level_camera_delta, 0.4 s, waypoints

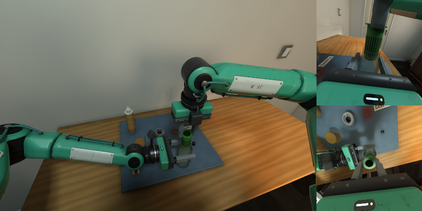R 99 336 298, 1 100 0, 99 -1 17, 37. L 118 430 299, 99 2 17, 17 1 -99, 57. Camera 531, 0 60 80, 100 0 0

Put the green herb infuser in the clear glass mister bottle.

R503539500500500500495 L500502500500500500492
